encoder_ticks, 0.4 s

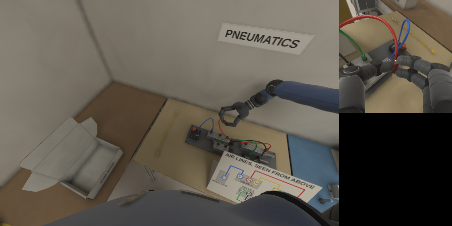R joints 71 65 -99 93 -52 39 94, 636 -350 177, -19 74 -64, 92 37 16, 4, tips 0 -15 159, 15 12 159, -15 11 161. Torso joints 915. Base. Camera 130 -9 923, 60 2 -80, 2 -100 -1
2859,2788,924,3109,1453,2496,3118,4,0,-15,159,15,12,159,-15,11,161,915,0,0,2048

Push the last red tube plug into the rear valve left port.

2692,2790,973,3004,1598,2767,3120,0,0,1,149,15,0,153,-15,-5,152,915,0,0,2048
